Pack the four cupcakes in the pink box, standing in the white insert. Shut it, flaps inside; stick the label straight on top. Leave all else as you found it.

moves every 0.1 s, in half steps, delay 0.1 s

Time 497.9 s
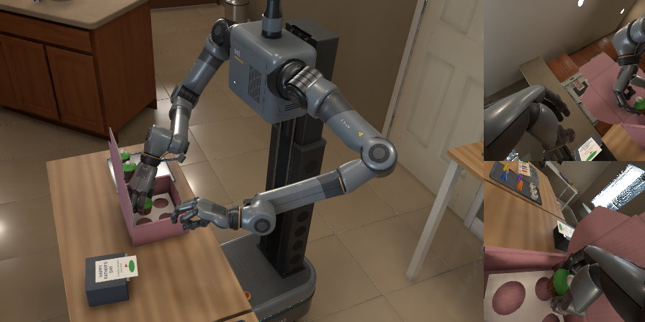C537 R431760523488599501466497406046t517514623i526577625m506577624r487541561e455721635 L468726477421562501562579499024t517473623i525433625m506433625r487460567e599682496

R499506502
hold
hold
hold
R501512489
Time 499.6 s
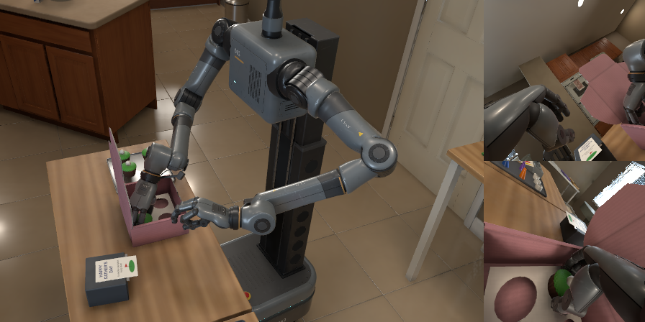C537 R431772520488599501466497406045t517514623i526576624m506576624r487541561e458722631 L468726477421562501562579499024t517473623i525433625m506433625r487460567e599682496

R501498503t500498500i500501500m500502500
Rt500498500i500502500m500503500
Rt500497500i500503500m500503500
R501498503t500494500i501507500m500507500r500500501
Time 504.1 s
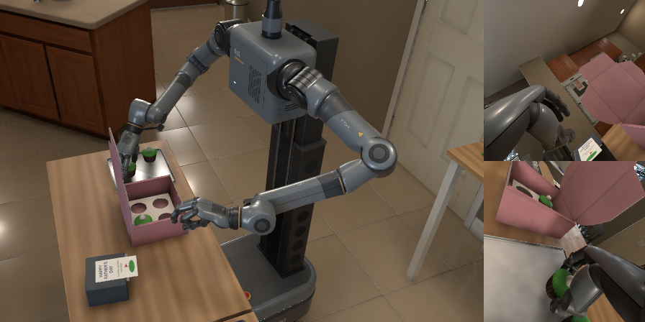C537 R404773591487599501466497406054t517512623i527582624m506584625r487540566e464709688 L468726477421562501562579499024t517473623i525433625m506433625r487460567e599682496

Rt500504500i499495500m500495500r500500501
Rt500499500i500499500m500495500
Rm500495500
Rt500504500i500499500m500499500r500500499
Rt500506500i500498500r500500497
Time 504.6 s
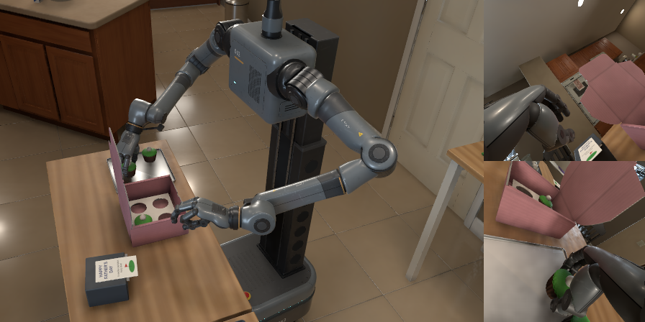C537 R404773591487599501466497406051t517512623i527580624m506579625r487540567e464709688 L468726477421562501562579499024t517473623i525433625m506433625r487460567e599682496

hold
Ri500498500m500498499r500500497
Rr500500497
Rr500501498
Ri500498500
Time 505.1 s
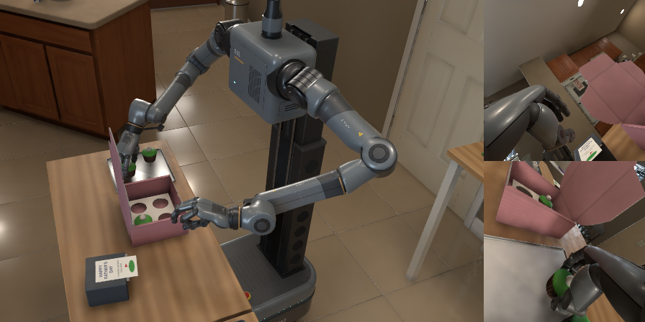C537 R404773591487599501466497406049t517514624i527579624m506579624r487540562e464709688 L468726477421562501562579499024t517473623i525433625m506433625r487460567e599682496

R500494500
R500464500
R500430500
R502416496
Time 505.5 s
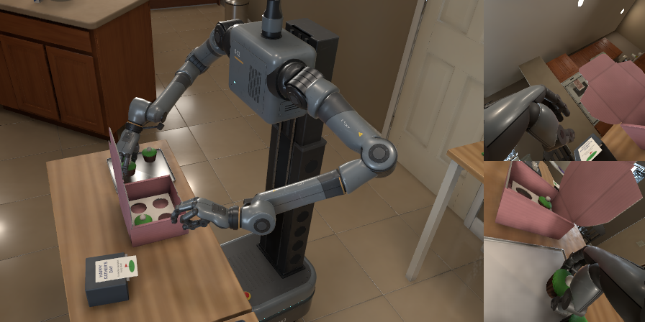C537 R404768591487599501466496406048t517514624i526579625m506579624r487541562e462706690 L468726477421562501562579499024t517473623i525433625m506433625r487460567e599682496

R504418487
R515432461
R527450433
R536468415
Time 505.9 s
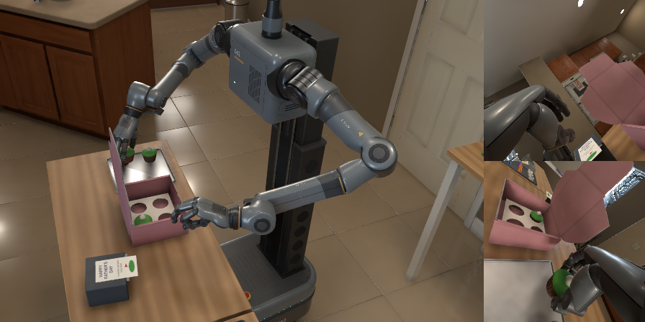C537 R407752585487599501466497406048t517514624i526579625m506579624r487541562e458705687 L468726477421562501562579499024t517473623i525433625m506433625r487460567e599682496

R539482408
R540488406
R540488406
R540488406
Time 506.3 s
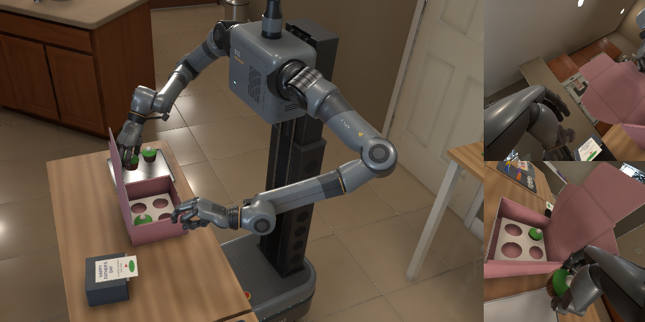C537 R415748565487599501466497406048t517515624i526579625m506579624r487541562e453714671 L468726477421562501562579499024t517473623i525433625m506433625r487460567e599682496

R540492406
R537504413
R530518421
R516540445
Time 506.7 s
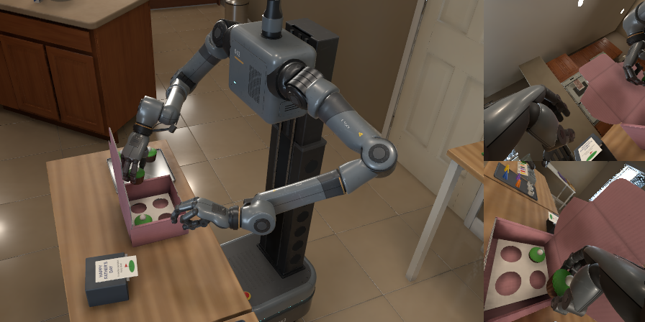C537 R423748545487599501466497406047t517515624i526579625m506579624r487541562e451718653 L468726477421562501562579499024t517473623i525433625m506433625r487460567e599682496

R502556474
R493566492
R492562498
R494538499
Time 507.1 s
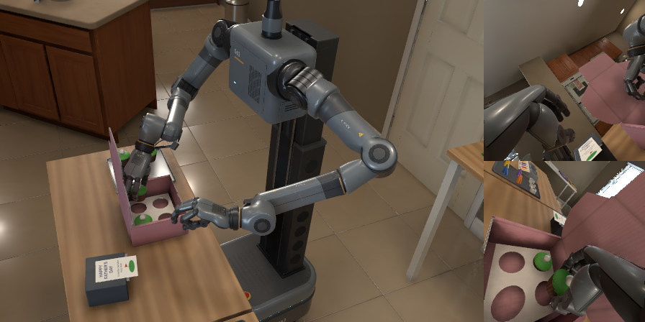C537 R424760539488599501466497406047t517515624i526579625m506579624r487541562e454721649 L468726477421562501562579499024t517473623i525433625m506433625r487460567e599682496

hold
R500500500
hold
hold
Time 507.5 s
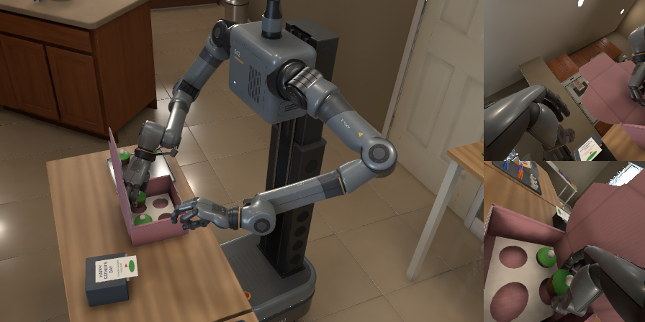C537 R423763539487599501466497406047t517515624i526579625m506579624r487541562e454721650 L468726477421562501562579499024t517473623i525433625m506433625r487460567e599682496

hold
R500516500
R500530500
R500530500
R500522500
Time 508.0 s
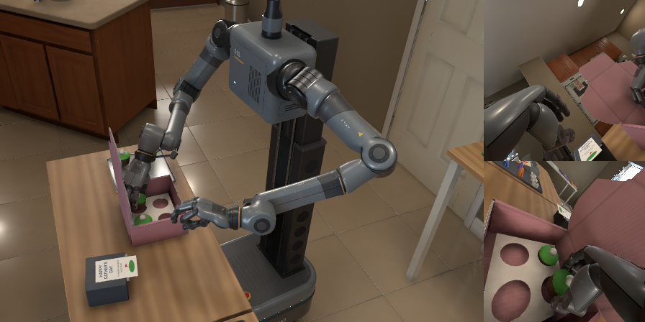C537 R423767539487599501466497406047t517515624i526579625m506579624r487541562e456722649 L468726477421562501562579499024t517473623i525433625m506433625r487460567e599682496

R500520500
R500516500
R500510500
hold
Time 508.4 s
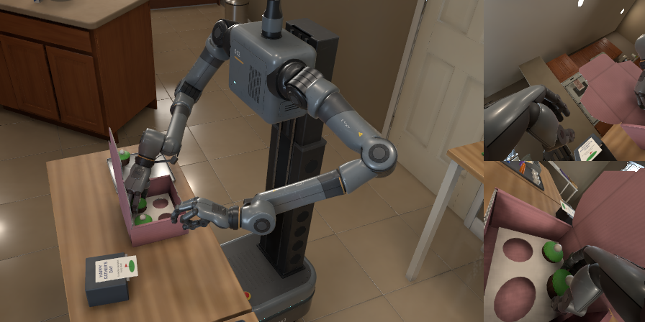C537 R423771539487599501466497406047t517515624i526579625m506579624r487541562e456722649 L468726477421562501562579499024t517473623i525433625m506433625r487460567e599682496

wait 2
Rt500502500m500499500
Rt500499500i500499500m500499500
R499498502i500501500m500501500
Rt500498500i500502500m500502500
Rt500498500i500503500m500503500
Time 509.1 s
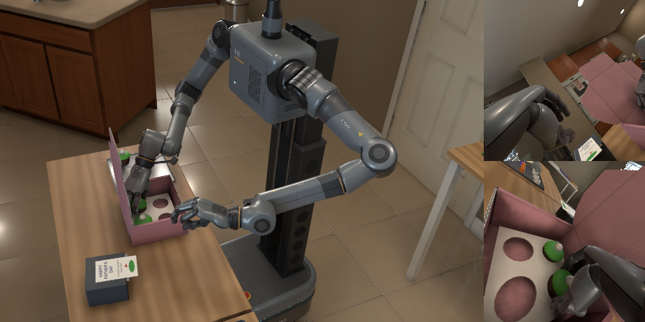C537 R423771539487599501466497406050t516513624i527580625m506580624r487541562e457722649 L468726477421562501562579499024t517473623i525433625m506433625r487460567e599682496

R500500500t500497500i500504500m500503500
Rt500492500i501508500m500508500r500500502
Rm500508500r500499503
Rm500508500r500499504
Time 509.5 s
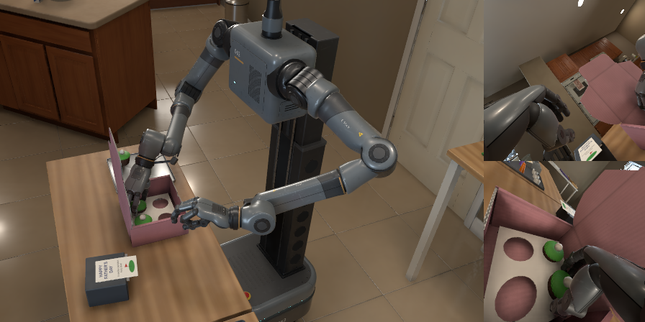C537 R423771539487599501466497406064t516507624i527587625m506587624r487541564e457722649 L468726477421562501562579499024t517473623i525433625m506433625r487460567e599682496

Ri500501500m500505500
Rm500504500
Rr500500501
Rm500501500
R499498502
Rm500499500
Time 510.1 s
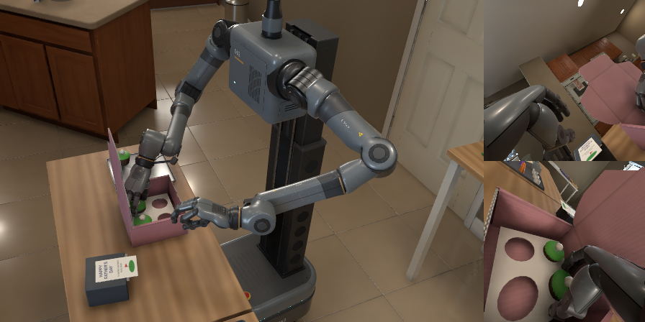C537 R423771539487599501466497406069t516505624i527588625m506592624r487540567e457722649 L468726477421562501562579499024t517473623i525433625m506433625r487460567e599682496

hold
R500490500m500498500
R500476500
R500456500m500498500
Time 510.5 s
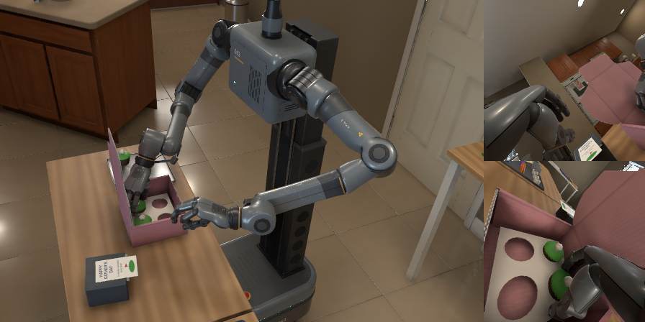C537 R423770539487599501466496406068t516505624i527588625m506590624r487540567e456722649 L468726477421562501562579499024t517473623i525433625m506433625r487460567e599682496

R502436501
R506420510i500501500
R513412524
R511430550499500497500
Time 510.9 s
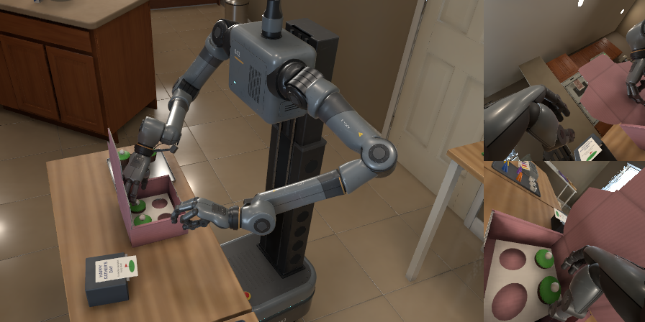C537 R424755541487599501466496406068t516505624i527589625m506589624r487540567e453720652 L468726477421562501562579499024t517473623i525433625m506433625r487460567e599682496

R502466581498500495500
R494492602498500495500
R489504606500502496500e521470602
R489508606501502494500e525462602
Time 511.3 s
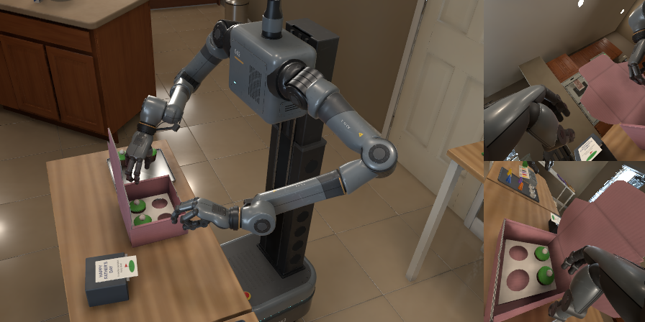C537 R424748559490599499466496406068t516505624i527589625m506589624r487540567e456715671 L468726477421562501562579499024t517473623i525433625m506433625r487460567e599682496

R490510605499500493500
R489510606
R489508606500500496500
R489508606498500495500
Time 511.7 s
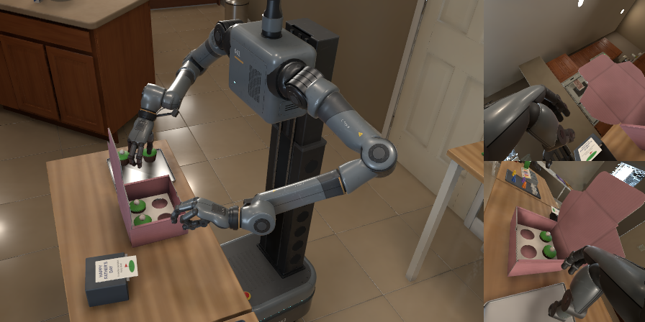C537 R422750582493600498465496406068t516505624i527589625m506589624r487540567e464704693 L468726477421562501562579499024t517473623i525433625m506433625r487460567e599682496

R489510606498502495500
R490512605500502496500
R491516603500500496500
R492530583500500496500
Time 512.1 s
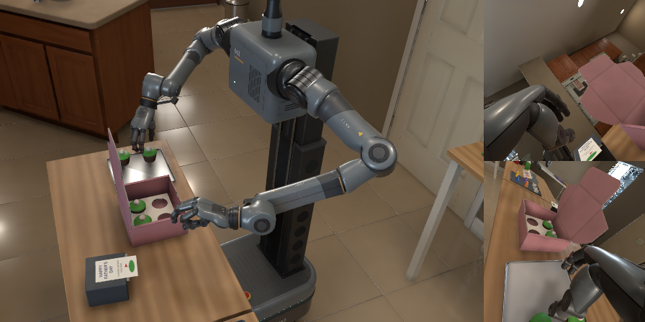C537 R420752603497600497465496407068t516505624i527589625m506589624r487540567e471691705 L468726477421562501562579499024t517473623i525433625m506433625r487460567e599682496

R494552553
R496550522
R499526506
hold
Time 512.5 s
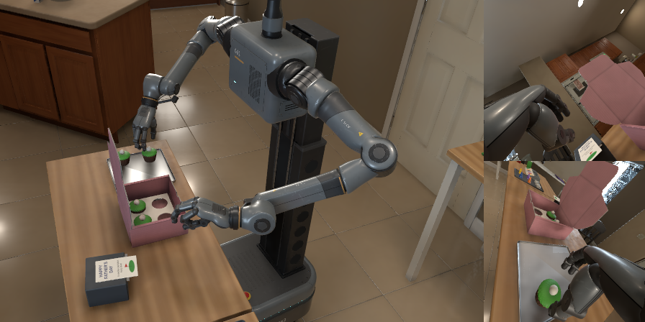C537 R419761615499600497465497406068t516505624i527589625m506589624r487540567e474684709 L468726477421562501562579499024t517473623i525433625m506433625r487460567e599682496

hold
R502522501
R502544501
R503544499
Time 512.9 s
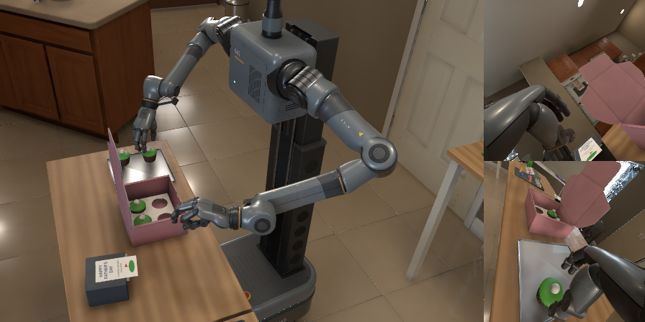C537 R419765616499600497465497407068t516505624i527589625m506589624r487540567e475687708 L468726477421562501562579499024t517473623i525433625m506433625r487460567e599682496

R503536499
R502530501
R500524500
R501516498
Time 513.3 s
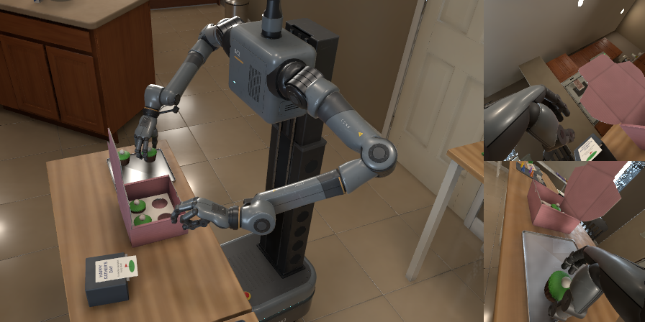C537 R419772615499600497465497407068t516505624i527589625m506589624r487540567e475692706 L468726477421562501562579499024t517473623i525433625m506433625r487460567e599682496

hold
hold
Rt500502500i500497500m500497500
Rt500504500i500495500m500495500
Rt500504500i499495500m500495500
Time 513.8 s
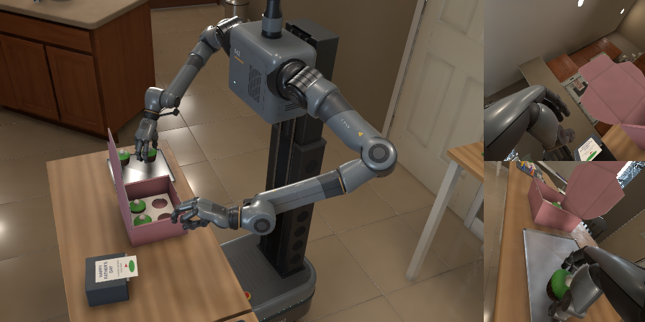C537 R419774615499600497465497407065t516505624i527588625m506587624r487540567e476692706 L468726477421562501562579499024t517473623i525433625m506433625r487460567e599682496

Rt500504500i500495500m500496500
Rt501500500i500499500m500499500
Rt501504500i500498500m500498500r500500499
Rt500501500i500499500m500499500r500501500
Rt500502500i500498500r500500499
Rt500503500i500497500m500498500r500500498
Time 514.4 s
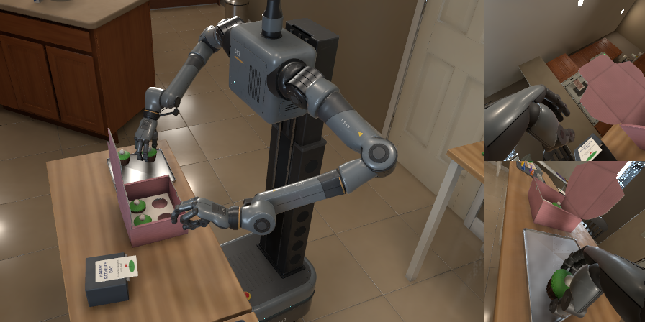C537 R419774615499600497465497407054t517511624i527581625m506582625r487540566e476692706 L468726477421562501562579499024t517473623i525433625m506433625r487460567e599682496

Rt500505500i500495500m500495500r500500501
Ri500495500m500495500r500500501
Rt500499500i500499500m500495500
Rt500501500m500499500
Rt500505500i500499500r500500499
Ri500498500r500500497
Rm500499500
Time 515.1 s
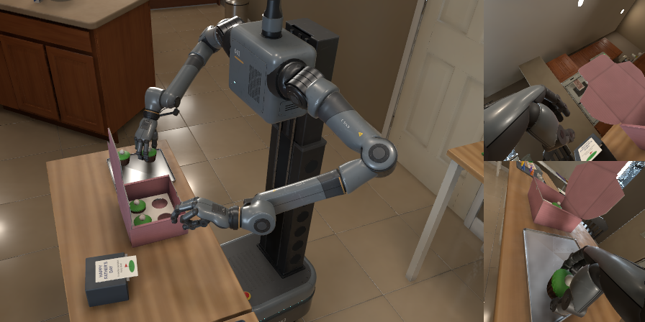C537 R419774615499600497465497407049t517512624i526579625m506578625r487540566e476692706 L468726477421562501562579499024t517473623i525433625m506433625r487460567e599682496

Ri500497500m500497500r500500497
hold
Rr500501498
R499494502
R499462502
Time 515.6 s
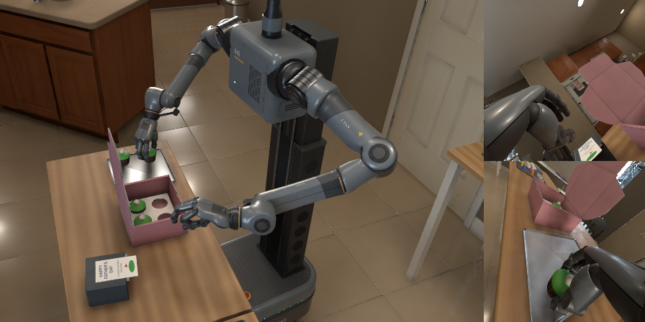C537 R419774615499600497465497407047t517514624i526578625m506577625r487541562e476692706 L468726477421562501562579499024t517473623i525433625m506433625r487460567e599682496

R500428500e498462517
R504414493
R506418483
R515434456t501505499i500497499m500498499
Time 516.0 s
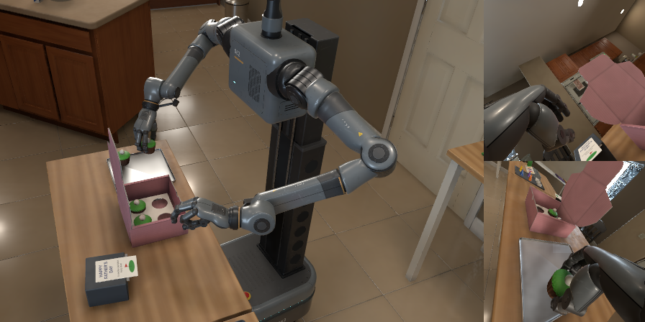C537 R420759614498600497465497407047t517514624i526577625m506577625r487541562e475683710 L468726477421562501562579499024t517473623i525433625m506433625r487460567e599682496

R525454428
R529474410
R533486402
R536492402
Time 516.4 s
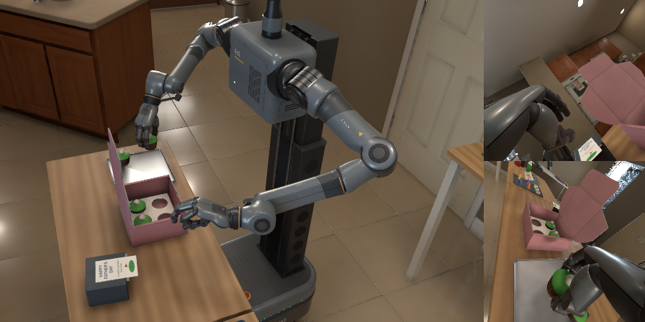C537 R425750599499600497464497407045t517515623i526577624m506577624r487541561e470696702 L468726477421562501562579499024t517473623i525433625m506433625r487460567e599682496

R537492400
R534492401
R531492402
R530492399
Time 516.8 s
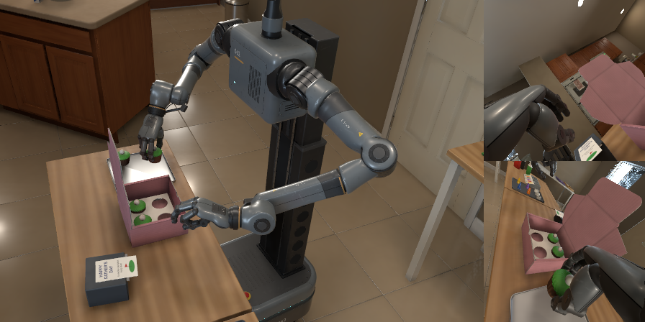C537 R433749577499600497464497407045t517515623i526577624m506576624r487541561e463711685 L468726477421562501562579499024t517473623i525433625m506433625r487460567e599682496

R530492399
R529492402
R528492400
R528490400
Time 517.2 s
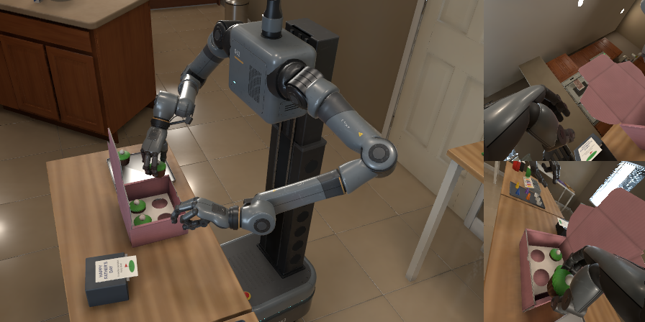C537 R439747555499600497464497407045t517515623i526577624m506576624r487541561e458720663 L468726477421562501562579499024t517473623i525433625m506433625r487460567e599682496

R528492400
R525504405
R524520416
R519540445
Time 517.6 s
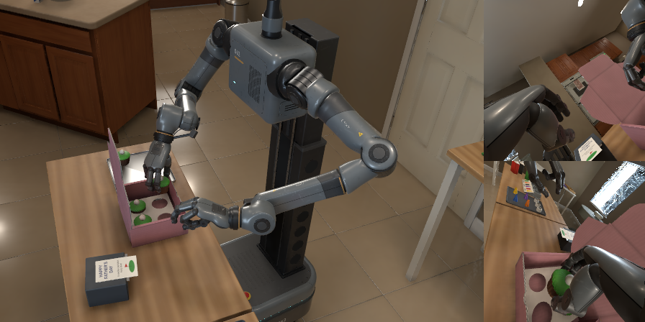C537 R445747533499600498464497407045t517515623i526577624m506576624r487541561e457723642 L468726477421562501562579499024t517473623i525433625m506433625r487460567e599682496

R511556474
R506568496
R504566504
R503540504t499503500i500498500
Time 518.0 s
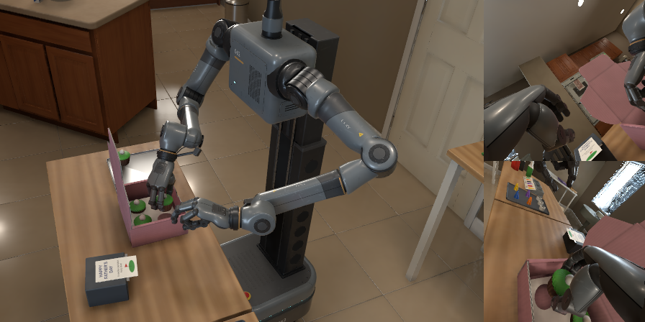C537 R447760527499600497464497407045t517515623i526577624m506576624r487541561e460725641 L468726477421562501562579499024t517473623i525433625m506433625r487460567e599682496

hold
hold
hold
hold
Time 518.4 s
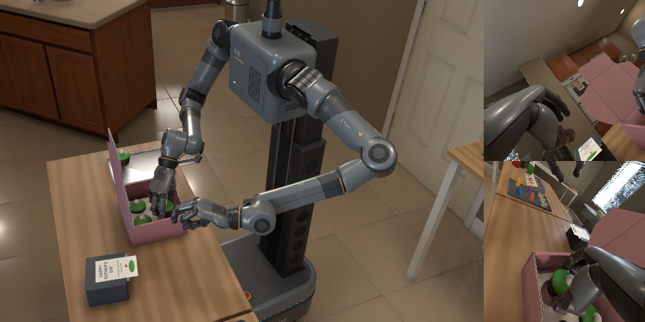C537 R448763528499600497464497407045t516515623i526576624m506576624r487541561e461725641 L468726477421562501562579499024t517473623i525433625m506433625r487460567e599682496

R499500502
R499500502
Rt501504500m500498500
hold
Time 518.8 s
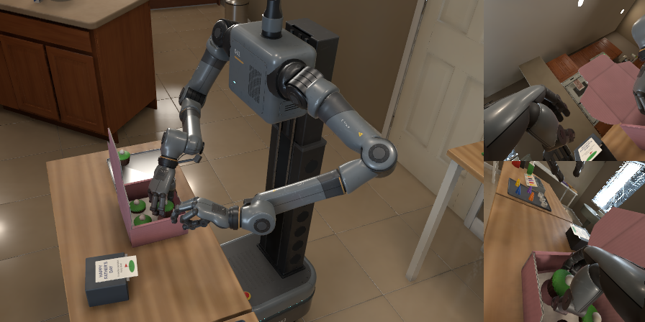C537 R448763528499600497464497407045t516515623i526576624m506576624r487541561e461725642 L468726477421562501562579499024t517473623i525433625m506433625r487460567e599682496

hold
R498516499
R496530498
R498530499
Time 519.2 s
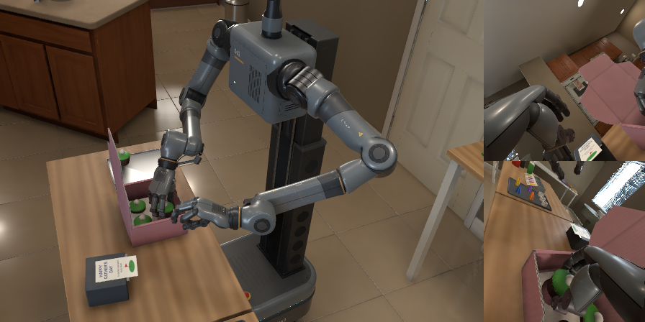C537 R447766528499600497464497407044t517515624i526577624m506576625r487541561e462725642 L468726477421562501562579499024t517473623i525433625m506433625r487460567e599682496

R501524498
R500520500
R502516501
R502510501
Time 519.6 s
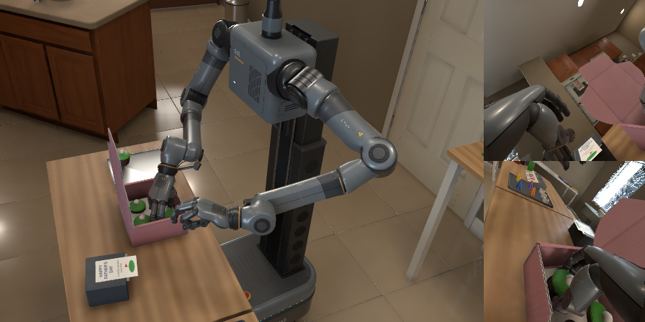C537 R447771527499600497464497407044t517515624i526577624m506576625r487541561e463726641 L468726477421562501562579499024t517473623i525433625m506433625r487460567e599682496

hold
R500500500
hold
Rt500503500
Rt500501500i500499500m500499500
Rt500499500i500501500m500501500
Rt500499500i500502500m500502500
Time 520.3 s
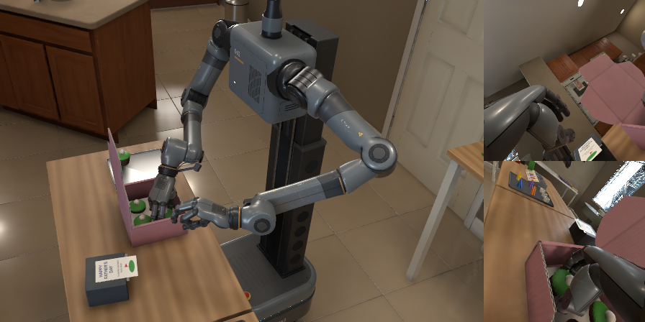C537 R447772527499600497464497407045t517515624i526577624m506576625r487541561e463726642 L468726477421562501562579499024t517473623i525433625m506433625r487460567e599682496

Rt500498500i500502500m500503500
Rt500497500i500503500m500503500
Rt500494500i501505500m500506500r500500501
Rt500490500i501509500m500509500r500499503
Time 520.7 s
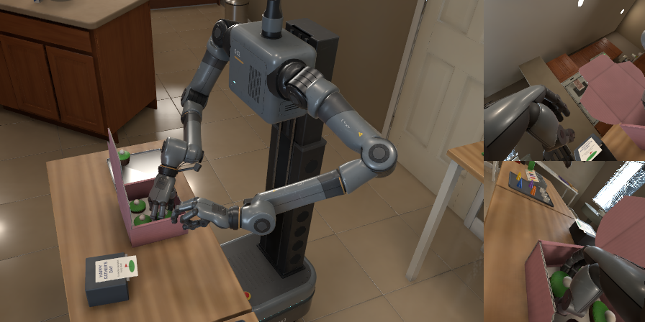C537 R447772527499600497464497407053t517511624i527581624m506581625r487541562e463726642 L468726477421562501562579499024t517473623i525433625m506433625r487460567e599682496

Rt500493500m500508500r500499504
Rt500497500
Rr500500502
hold
Rr500500501
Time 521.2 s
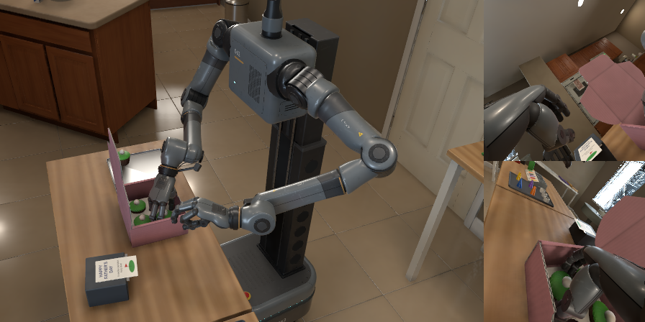C537 R447772527499600497464497407067t516505624i527588624m506588625r487540566e463726642 L468726477421562501562579499024t517473623i525433625m506433625r487460567e599682496

hold
R499498502
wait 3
R501496503
R501484503
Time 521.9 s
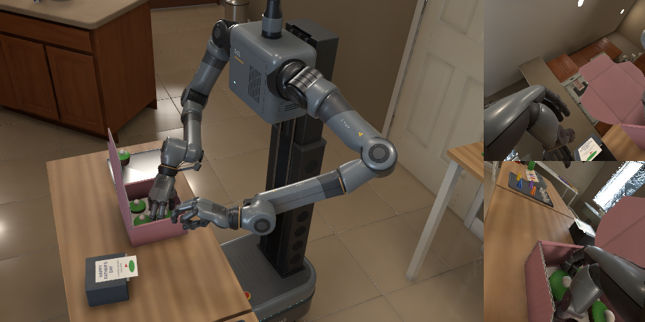C537 R447771528499600497464497407067t516505624i527588624m506588625r487540566e463726642 L468726477421562501562579499024t517473623i525433625m506433625r487460567e599682496

R500468500
R498446499
R496430500t500499500i500501500m500501500
R488416505e472484497
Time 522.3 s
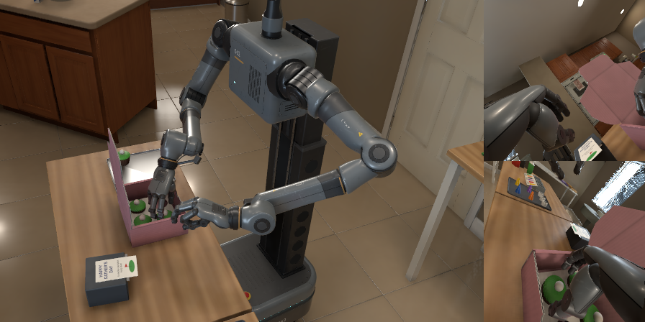C537 R447760528499600497464497407067t516505624i527588624m506589625r487540566e461725641 L468726477421562501562579499024t517473623i525433625m506433625r487460567e599682496

R479414519
R463442547
R448478572
R444496586501498498500
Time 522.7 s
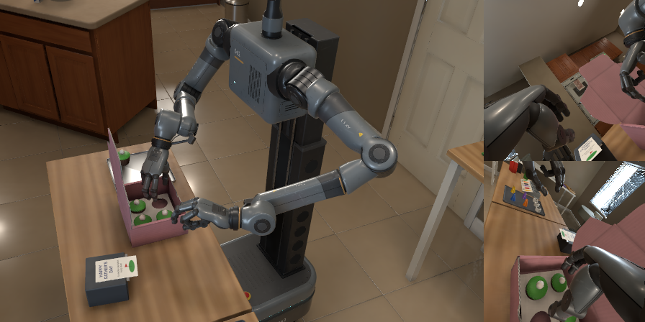C537 R439748537499600497464497407068t516504624i527589624m506589625r487540566e455721649 L468726477421562501562579499024t517473623i525433625m506433625r487460567e599682496

R445504587
R445508589503500499500
R444508586
R443508588
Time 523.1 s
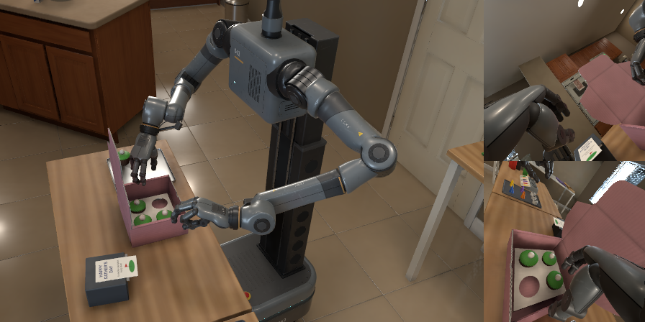C537 R427749556499600498465498406068t516504624i527589624m506589625r487540566e455717667 L468726477421562501562579499024t517473623i525433625m506433625r487460567e599682496

R445506589502498501500
R445506589503498499500
R443506588
R444508586
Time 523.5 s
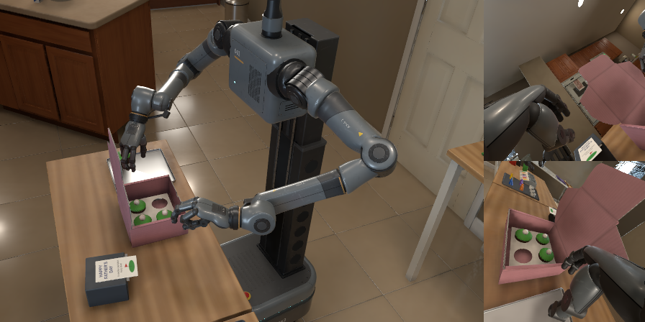C537 R415750576500600498466498406068t516504624i527589624m506589625r487540566e456708683 L468726477421562501562579499024t517473623i525433625m506433625r487460567e599682496

R444508586
R445506589503500499500
R445506589
R444512586
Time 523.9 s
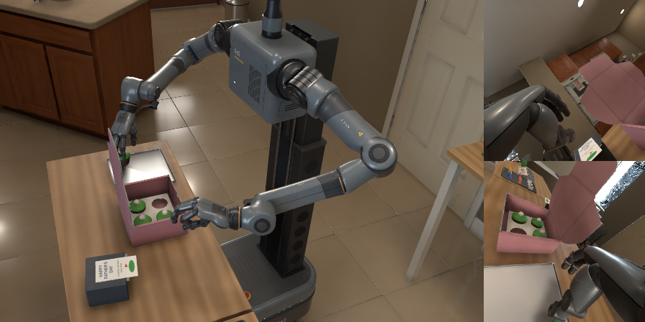C537 R402751595500600499466499406068t516504624i527589624m506589625r487540566e458697694 L468726477421562501562579499024t517473623i525433625m506433625r487460567e599682496

R449520580
R466540555
R481554529
R492540512502498501500
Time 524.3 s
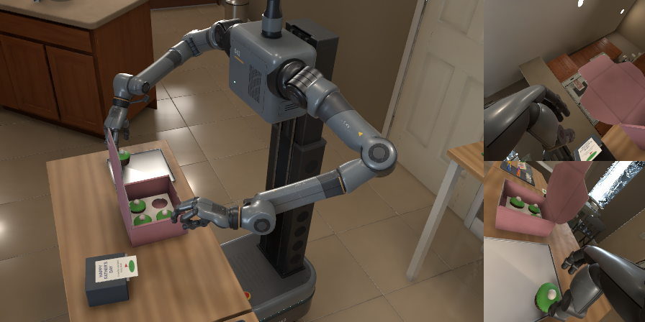C537 R394760608500600499466499406068t516504624i527589624m506589625r487540566e459694697 L468726477421562501562579499024t517473623i525433625m506433625r487460567e599682496

R499514502
hold
hold
hold
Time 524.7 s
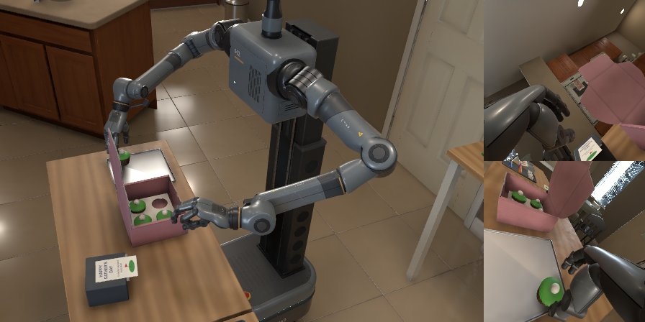C537 R394761608500600500467500406068t516504624i527589624m506589625r487540566e459695696 L468726477421562501562579499024t517473623i525433625m506433625r487460567e599682496

hold
hold
R501498498
hold
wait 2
